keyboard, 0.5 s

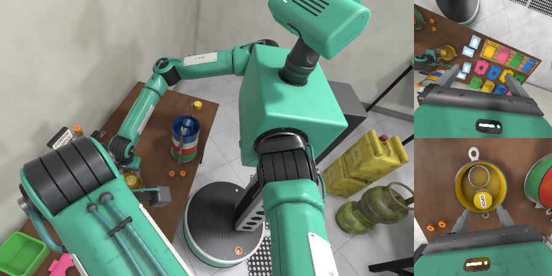R -232 889 465, -1 100 0, -100 -1 9, 64. L -117 434 108, -1 100 -1, -6 -1 -100, 110. Base. Camera 1747, 11 78 62, 99 -13 0

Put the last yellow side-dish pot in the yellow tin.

R> d32 r59 w109 e3
